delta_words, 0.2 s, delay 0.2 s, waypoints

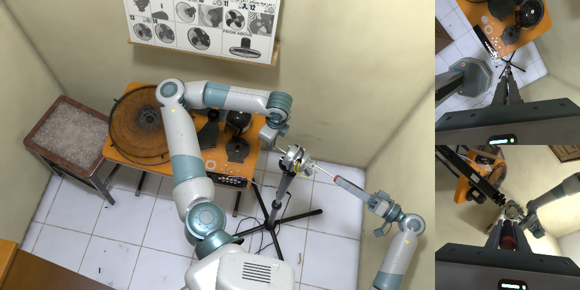R 379 1279 480, -81 0 59, -33 -84 -44, 29. L 152 1272 619, 0 100 0, 59 0 81, 7. Base. Camera 2259, -3 90 44, 100 3 0

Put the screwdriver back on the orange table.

R left 3 away 2 tipaway 0 close 10 L right 1 up 1 tipaway 0 open 17 B500500500
